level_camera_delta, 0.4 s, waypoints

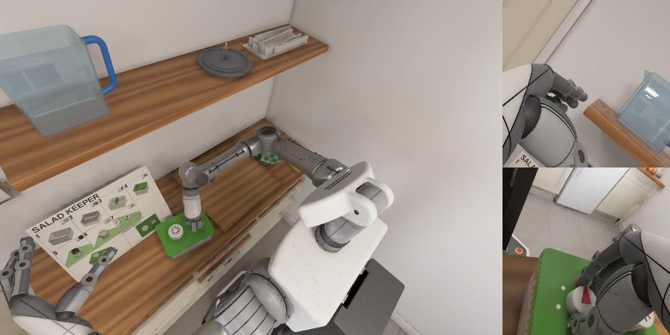R -95 963 437, -3 100 -1, 17 -1 -98, 30, tips 15 27 134, 26 73 136, 6 74 135, -11 46 60. L -247 448 136, -10 15 98, 97 24 6, 104, tips 9 10 133, 25 -112 135, 6 -113 135, -11 -113 131. Base. Camera 1083, 12 78 61, 99 -15 0

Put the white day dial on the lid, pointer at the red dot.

R499486501500500500504t500498500i500503500m500502500r500499501 L499500500500500500500 B500500500
